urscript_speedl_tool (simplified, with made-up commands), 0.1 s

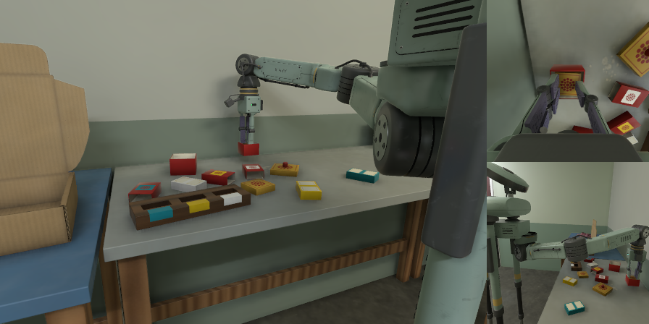R 17 163 969, 0 100 0, 38 0 -92, 30. Base. Camera 245, 0 25 97, 100 -1 0

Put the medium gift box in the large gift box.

speedl(in_tool([-0.041, 0.011, -0.048, -0.01, 0.00, 0.07]), a=5)
rq_move(188)
set_base([0.000, 0.000, 0.00])
